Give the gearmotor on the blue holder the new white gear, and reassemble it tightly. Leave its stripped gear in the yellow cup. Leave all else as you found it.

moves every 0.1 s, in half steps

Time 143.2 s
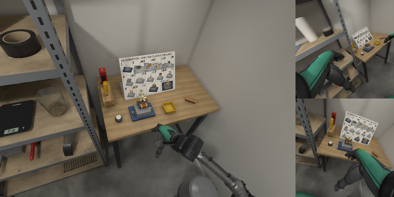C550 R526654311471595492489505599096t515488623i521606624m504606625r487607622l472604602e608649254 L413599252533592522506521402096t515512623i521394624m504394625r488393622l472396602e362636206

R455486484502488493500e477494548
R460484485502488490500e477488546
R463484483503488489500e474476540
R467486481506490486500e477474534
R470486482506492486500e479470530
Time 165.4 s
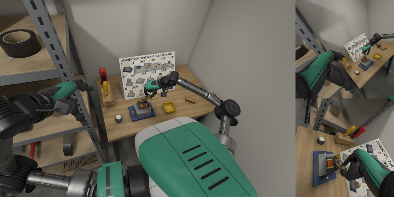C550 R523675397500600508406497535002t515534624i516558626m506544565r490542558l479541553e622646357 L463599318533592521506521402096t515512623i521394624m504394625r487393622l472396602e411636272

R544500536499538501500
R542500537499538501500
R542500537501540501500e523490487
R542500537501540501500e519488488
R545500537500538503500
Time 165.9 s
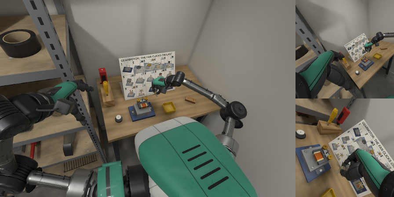C550 R534675406501600507424496565002t515534624i516558626m506544565r490542558l479541553e628644353 L462599318533592521506521402096t515512623i521394624m504394625r488393622l472396602e411636272

R544500536500538503500
R544502536500538500500
R542500537500538500500m500500501l500500501
R542500537499540501500
R542500537500540503500
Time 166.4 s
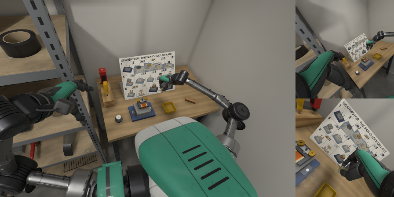C550 R545675415501600506451496587002t515534624i516558626m506544566r490542558l478541553e630644351 L462599318533592521506521402096t515512623i521394624m504394625r487393622l472396602e411636272

R542500537501538501500
R539504534501538501500
R537512531499538501500e500498500
R533534527499530501500e499500501
R526556522500522500500
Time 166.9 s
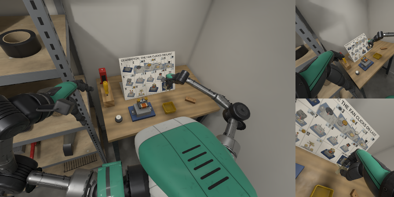C550 R555680424502600505480495598002t515534624i516558626m506544566r490542559l478541553e631644351 L462599318533592521506521402096t515512623i521394624m504394625r487393622l472396602e411636272

R516582515
R505598506
R501598501
R500584500
R500562500
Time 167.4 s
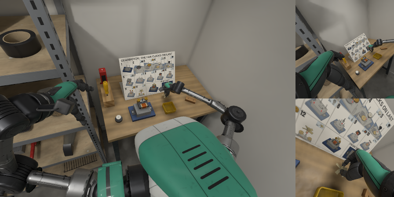C550 R556703425502600505482495598002t515534624i516558626m506544566r490542559l478541553e632652351 L462599318533592521506521402096t515512623i521394624m504394625r487393622l472396602e411636272

R499540499
R500528497e500504500
R499524499e500502500
R500516500
hold
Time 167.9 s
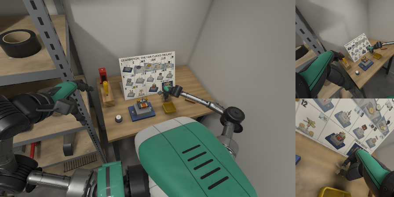C550 R556709425502600506482495598002t515534624i516558626m506544566r490542559l478541553e632654351 L462599318533592521506521402096t515512623i521394624m504394625r488393622l472396602e411636272

hold
Rt501505499i501495499
Rt500502500i500498500
Rt500499500i500501500
Rt500498500
Rt500498500i500502500
Rt500497500i499502500
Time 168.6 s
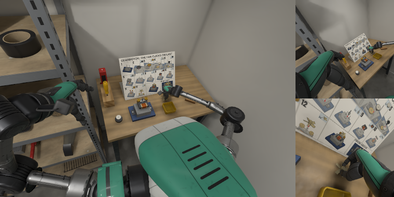C550 R556709425502600505482495598005t515532624i516560626m506544566r490542559l478541553e632654351 L462599318533592521506521402096t515512623i521394624m504394625r487393622l472396602e411636272

Rt500494500i499507499m500500501r500500501l500500501
Rt500490500i499510499m500500502r500498503l500500502
Rt501492500i500508500m500500502r500499504
Rt501498500i500504500m500500502r500500503
Rm500500502r500501503l500500502
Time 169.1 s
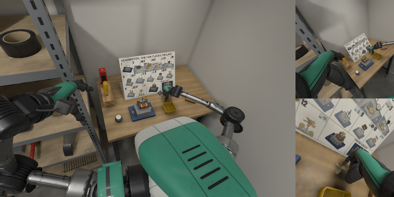C550 R556709425502600505482495598018t515523625i515569626m506544568r490541562l478541555e632655351 L462599318533592521506521402096t515512623i521394624m504394625r487393622l472396602e411636272

Rt500502500i500499500m500500502r500500502
Rm500500502r500500502
Rm500500502l501500501
Rm500500502r500499501l501500501
R500496500t500501500i500498500m500500504r500499502l501499503
R500478500t500505499i500494499m500500502r500499501l501499502
R500456497t500502500i500498500m500500502
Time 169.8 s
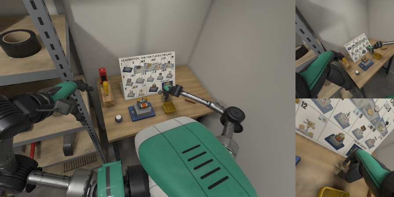C550 R556706425502600505482495598012t515527624i515566625m506544574r490540566l479540559e632654351 L463599318533592521506521402096t515512623i521394624m504394625r487393622l472396602e411636272

R500436497
R500426497
R501412499e500468500
R497400497e496462501
R477406486e481462509
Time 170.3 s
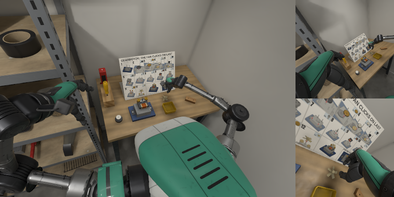C550 R556685424502600506483495598013t515527624i515567626m506544574r490540566l479540559e632647351 L463599318533592521506521402096t515512623i521394624m504394625r487393622l472396602e411636273

R450422469497496500500
R426458454497492500500
R410484446497490500500
R405498443497490500500
R405500443496490501500e444490524
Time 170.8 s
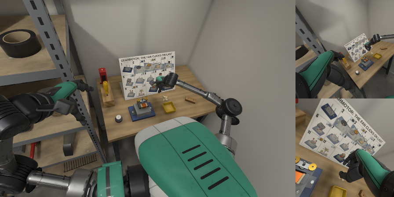C550 R535677412501600503476497597013t515527624i515567626m506544574r490540566l479540559e622643356 L462599318533592521506521402096t515512623i521394624m504394625r488393622l472396602e411636272

R404500442496490501500e441484521
R404500442496490501500
R404500442497490500500
R409502445497492500500
R428508457497494500500
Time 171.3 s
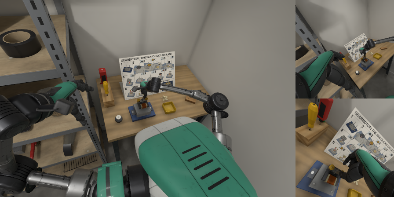C550 R511677398501600501468500595013t515527624i515567626m506544574r490540566l479540559e605640361 L462599318533592521506521402096t515512623i521394624m504394625r488393622l472396602e411636272

R452514471497494503500
R477512483499496501500
hold
hold
hold
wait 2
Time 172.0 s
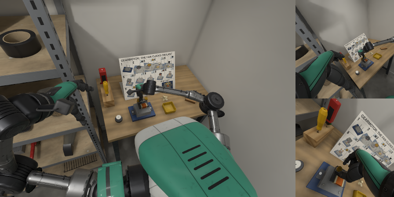C550 R506679395501600500466500594013t515527624i515567626m506544574r490540566l479540559e599641362 L462599318533592521506521402096t515512623i521394624m504394625r488393622l472396602e411636272

hold
R500512500e500498500
R499524501
R499530501499502501500
R499528499
R498518486
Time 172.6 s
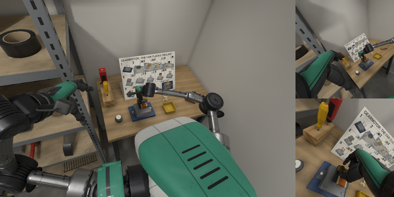C550 R506685395500600499467501594013t515527624i515567626m506544574r490540566l479540559e600643363 L462599318533592521506521402096t515512623i521394624m504394625r487393622l472396602e411636273

R496506471
R493498466
R489498473i500496499
R478500520i500492498
R472500564i500492498e464500503
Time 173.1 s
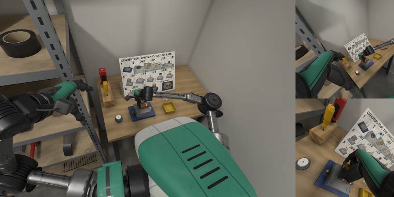C550 R503686391500600499467501594013t515527624i515567626m506544574r490540566l479540559e597643363 L462599318533592521506521402096t515512623i521394624m504394625r487393622l472396602e411636273

R489500553i500498500e484498501
R513500515i500501500
R531498499
R536498507500500500500t496500500i500501500
R532498523t493500500
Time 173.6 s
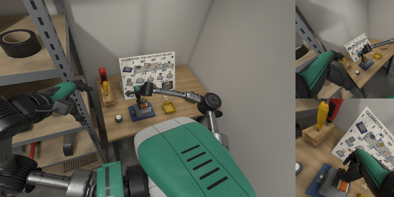C550 R504686397500600499466501594015t522525625i515566625m506544574r490540566l479540559e598643363 L462599318533592521506521402096t515512623i521394624m504394625r488393622l472396602e411636272

R527500527t492502499
R530500486t492508498
R531500442t494511498e537494493
R511500447t499505499
R487498482t501501500
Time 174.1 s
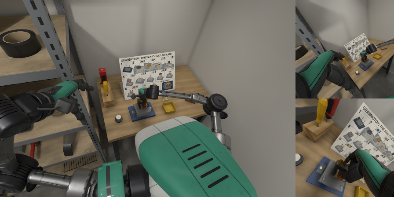C550 R511686392500600499467501594012t512529624i515568626m506544574r490540566l479540559e605643362 L463599318533592521505521402096t515512623i521394624m504394625r487393622l472396602e411636273

R469500496t503499501i500498500
R464500490
R467500476i501494499
R476498473i502490499
R475498517i502489498
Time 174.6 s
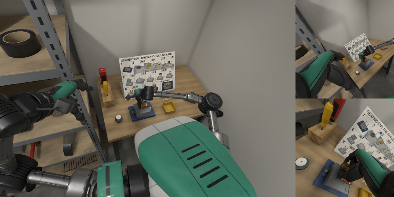C550 R504686390500600499467501594015t515527625i515571626m506544574r490540566l479540559e598643363 L462599318533592521506521402096t515512623i521394624m504394625r488393622l472396602e411636272

R473498562i501490498
R490500555i500499500
R513502518i499503501e513496499
R530500500
R535500506t496500499
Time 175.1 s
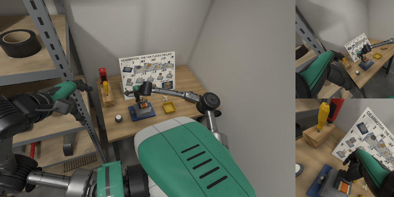C550 R503686397500600499466501594012t521528625i515565626m506544574r490540566l479540559e597643363 L462599318533592521506521402096t515512623i521394624m504394625r488393622l472396602e411636273

R533498521t493499499
R527500527
R530500486t491508499
R531500442t494512498
R511498447t498506499
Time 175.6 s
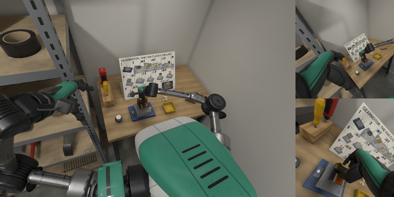C550 R511686394500600499467501594013t513527624i515566626m506544574r490540566l479540559e604644362 L463599318533592521506521402096t515512623i521394624m504394625r488393622l472396602e412636273

R489498483t502501500
R483498502
Rt503498501
Ri501497499
Ri501496499
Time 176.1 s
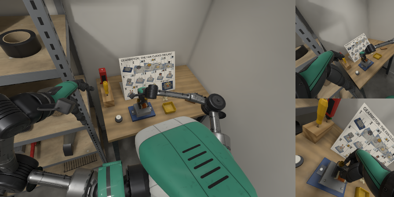C550 R509686393500600499467501594014t515527624i514569626m506544574r490540566l479540559e603644362 L463599318533592521506521402096t515512623i521394624m504394625r488393622l472396602e412636273

R493498493e494492500
R483498491i501495499
R471500486
R470500473i502492498
R476500471i502490498
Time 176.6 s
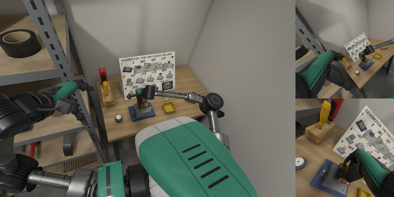C550 R505686391500600499467501594016t515527625i514573626m506544574r490540566l479540559e599643363 L463599318533592521506521402096t515512623i521394624m504394625r488393622l472396602e411636273

R475500512i502488498
R472500561i501490498
R487500557i499500500
R512500519i499504501
R528498498e530494497
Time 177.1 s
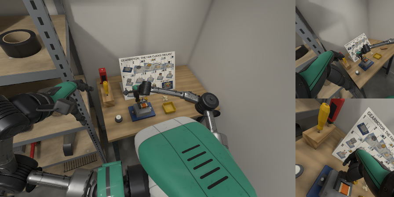C550 R502686398500600498466502594011t518527625i516563625m506544574r490540566l479540559e595644363 L462599318533592521506521402096t515512623i521394624m504394625r488393622l472396602e411636273

R535498506t496500500
R532498520t493500499
R527500527t492502499i500501500
R530500491t492507498
R534500445t493512498
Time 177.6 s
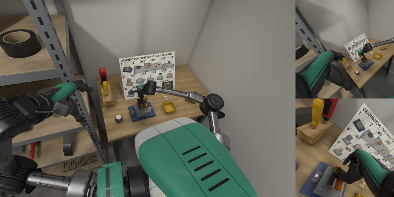C550 R509686398500600499467501594017t515523625i515566625m506544574r490540566l479540559e602644362 L463599318533592521506521402096t515512623i521394624m504394625r488393622l472396602e411636272

R514500444t497506499
R488498478t500501500
R470498497i500499500
R462500491t503499501i501497500e466492504
R467500476e473492503
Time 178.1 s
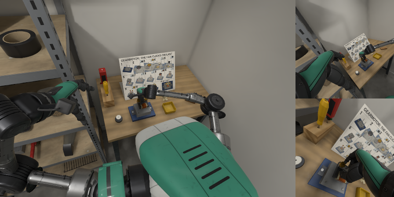C550 R507686392500600499467501594015t514528624i514573626m506544574r490540566l479540559e601643363 L463599318533592521506521402096t515512623i521394624m504394625r488393622l472396602e411636272

R476500471i501491499e482490501
R475500512i501490498e477498502
R472498561i501489498
R489502556i500498500
R510500520i500502501
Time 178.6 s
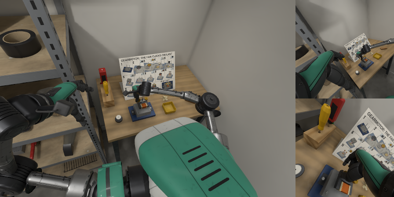C550 R501686398501600499466502594011t516527625i516563625m506544574r490540566l479540559e594643363 L462599318533592522506521402096t515512623i521394624m504394625r488393622l472396602e411636272

R528498501
R535498506t496500499
R533500519
R527500527t492501499
R530500491t491507499
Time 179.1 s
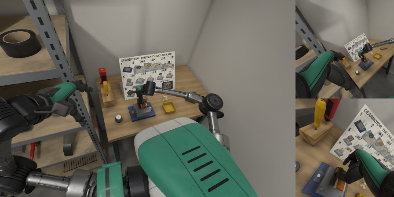C550 R507686399500600499466501594022t519518625i516565626m506544574r490540566l479540559e600644363 L462599317533592522506521402096t515512623i521394624m504394625r487393622l472396602e411636272

R532500443t492512498e540494493
R514500444t497507499
R488498478t501501500
R470498497i500499499
R462500491
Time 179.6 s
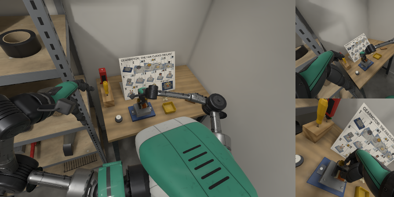C550 R509686393500600499467501595014t514528624i514570626m506544574r490540566l479540559e603643362 L463599318533592521505521402096t515512623i521394624m504394625r488393622l472396602e412636273

R466500477t501499500i501495498
R476500471i502492498
R475498512i502490498
R472498561i501490498
R487500557i500498500
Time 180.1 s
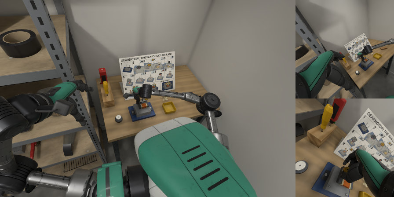C550 R501685395500600499467501594011t515527624i516564624m506544574r490540566l479540559e595643363 L462599317533592522506521402096t515512623i521394624m504394625r488393622l472396602e411636272

R512502519i499502501e510496499
R530500500
R537498505
R532500520t493500500
R526500528t492503500
